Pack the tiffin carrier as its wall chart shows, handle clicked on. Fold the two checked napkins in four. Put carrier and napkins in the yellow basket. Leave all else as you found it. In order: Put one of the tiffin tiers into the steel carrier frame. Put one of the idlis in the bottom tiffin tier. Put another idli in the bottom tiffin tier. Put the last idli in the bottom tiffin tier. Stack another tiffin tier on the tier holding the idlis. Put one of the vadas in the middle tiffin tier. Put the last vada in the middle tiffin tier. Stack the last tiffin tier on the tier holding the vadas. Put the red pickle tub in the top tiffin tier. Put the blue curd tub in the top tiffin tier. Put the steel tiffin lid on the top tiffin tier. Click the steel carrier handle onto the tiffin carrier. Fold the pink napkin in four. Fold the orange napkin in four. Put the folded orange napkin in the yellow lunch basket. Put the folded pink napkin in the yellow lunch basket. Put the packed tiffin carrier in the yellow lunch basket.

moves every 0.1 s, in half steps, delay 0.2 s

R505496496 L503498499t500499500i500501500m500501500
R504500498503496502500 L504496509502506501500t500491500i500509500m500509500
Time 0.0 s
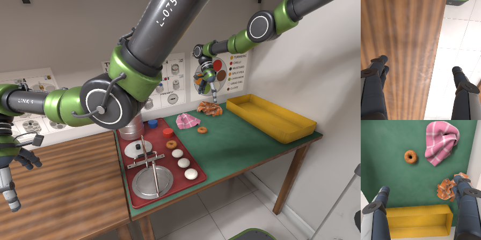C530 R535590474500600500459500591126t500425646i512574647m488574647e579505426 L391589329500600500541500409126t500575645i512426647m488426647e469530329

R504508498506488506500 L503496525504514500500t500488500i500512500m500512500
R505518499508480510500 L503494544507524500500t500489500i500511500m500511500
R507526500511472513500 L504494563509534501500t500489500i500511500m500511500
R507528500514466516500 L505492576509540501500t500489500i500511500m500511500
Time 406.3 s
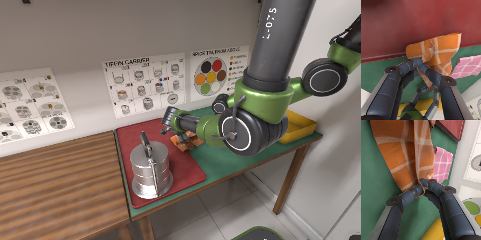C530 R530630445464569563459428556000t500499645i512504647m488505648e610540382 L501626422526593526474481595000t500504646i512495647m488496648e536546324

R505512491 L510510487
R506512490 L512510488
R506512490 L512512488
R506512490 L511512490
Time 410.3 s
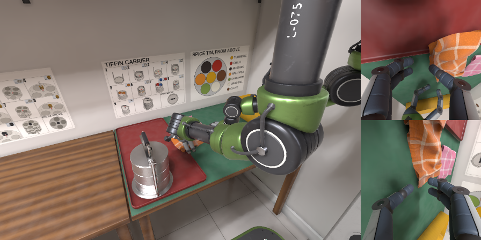C530 R540628434464569563459428556028t500477645i512522646m488522647e624544373 L506626408526593526474481595031t500525645i512477646m488477646e544545312

R497482517487514513500m500495500 L493480512499524513500
R497480520482518517500t500505500i500495500m500495500 L490474517500532516500
R495478523480520518500t500505500i500495500m500495500 L489472519500536519500
R494480525479520520500t500505500i500495500m500495500 L487474520500538519500
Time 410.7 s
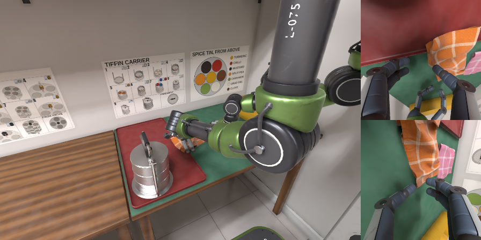C530 R539626435464570561465429561019t500481645i512518646m488517647e624544373 L505624409524594524483480596049t500533645i512468646m488467646e543545313

R492482525480522518500t500505500i500495500m500495500 L489480519498538518500
R493486524478522517500t500502499i500499499m500498499 L487484520498538518500
R491490523476524516500t500508497i500494498m500493498 L489488519497538517500
R491494523476524516500t500503499i500497499m500497499 L489492519496540514500
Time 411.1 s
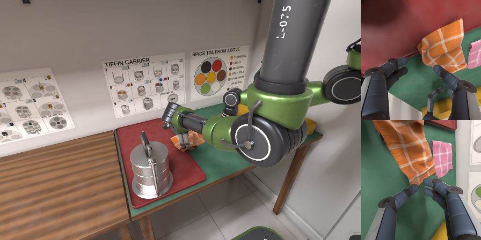C530 R538623439463574557481434573008t500487645i512512647m488512647e624544375 L503620413518596519506480598052t500535645i512466646m488466646e540546317

R490494524476526516500t500510496i500492497m500492497 L490494517494540513500
R488498523476526516500t500514493i500488495m500489495 L489496519494540513500
R490498524476526513500t500499501i500501501m500500501 L489498519496540514500
R487498525476524513500t500493504i500505503m500505503 L489498519496540514500
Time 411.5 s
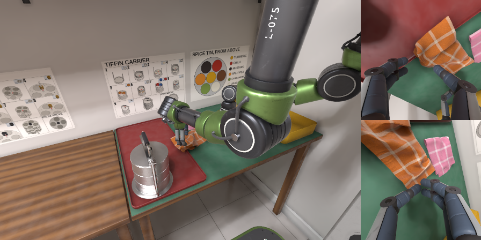C530 R536623443464578551497444583000t500495642i512507644m488506644e621543378 L501619416514598513530483594052t500535645i512466646m488466646e536546322

R490500524476524513500 L487498518496538514500
R487500525476526516500 L487500518493538515500
R490502524476526516500 L488502516493538515500
R488502523477526514500t500499500 L489502519493540515500
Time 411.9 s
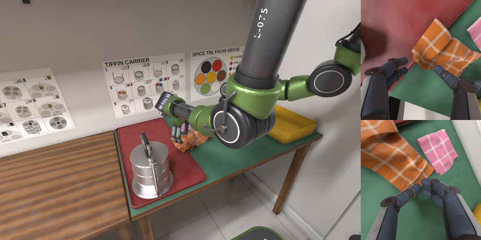C530 R534623447465582545513457589001t500490645i512509646m488509646e618541383 L498619419508599508551489585052t500535645i512466646m488466646e532545329

R489504522476526513500 L491504515494540513500
R487504520477526514500 L490506517494540513500
R487510520478526513500 L487512518494540510500
R485514521479524511500 L487520518492540509500
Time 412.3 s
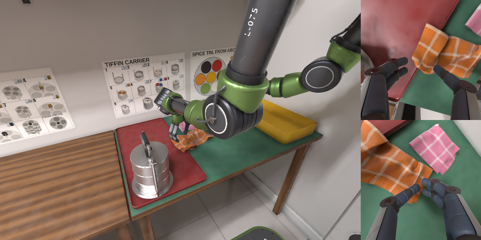C530 R532624451464585539530471591003t500489645i512510646m488509647e615540388 L496620422501600503570497572052t500535645i512466646m488466646e528544335

R483520520480524509500 L486526519491540506500
R484522518480524509500 L489528519491538506500
R487518513484522507500 L491524515492532505500
R490512508490516505500 L494518510495524504500
